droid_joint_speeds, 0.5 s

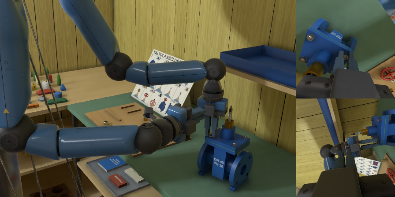R joints -7 -10 101 89 -40 2, 521 -16 1091, 68 73 0, 0 0 -100, 7. L joints -10 25 74 0 -97 -103, 588 122 963, 4 -1 -100, -92 39 -4, 12. Torso joints 820. Base. Camera 373 -938 1497, -1 93 -37, 100 1 2

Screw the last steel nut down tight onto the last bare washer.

[0.00, 0.00, 0.00, 0.00, 0.00, 0.00, 0.91, 0.01, 0.00, -0.01, 0.01, 0.01, -1.94, 0.71, 0.000, 0.000, 0.000, 0.000]
